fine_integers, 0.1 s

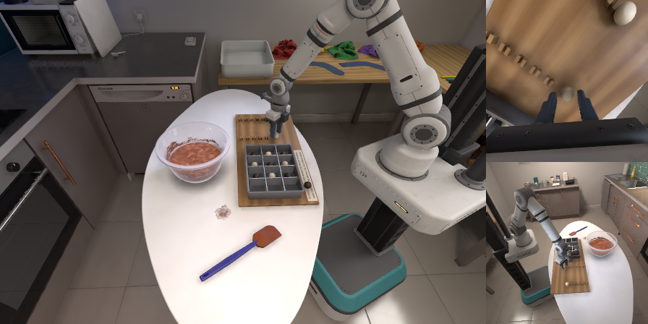R 306 -411 46, 0 1 -100, -93 -37 0, 35. Base. Camera 818 307 688, -32 -65 -69, -90 44 1
30559,-41138,4563,-25951,17668,96,3485,0,0,0

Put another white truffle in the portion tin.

30564,-41087,3227,-25955,17674,70,3485,-9,0,-7
